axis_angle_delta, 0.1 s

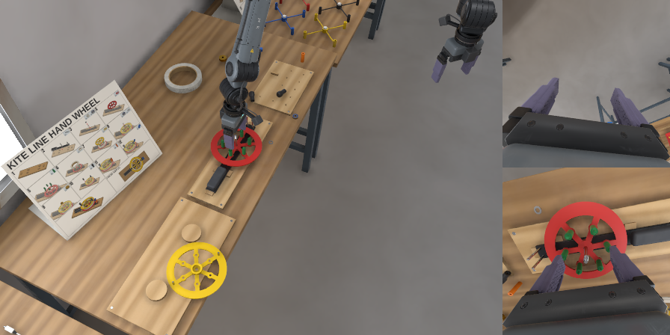R 292 -650 891, 0 0 -100, 71 -70 0, 81. L 463 -18 1118, 0 0 -100, 0 100 0, 94. Base. Camera 1260 -938 2097, -55 20 -81, 34 94 0

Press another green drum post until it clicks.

right position: 0.0 0.0 0.0; rotation: -0.01 0.00 -1.00 13.7
left position: 0.0 0.0 0.0
base: 0.0 0.0 0.0
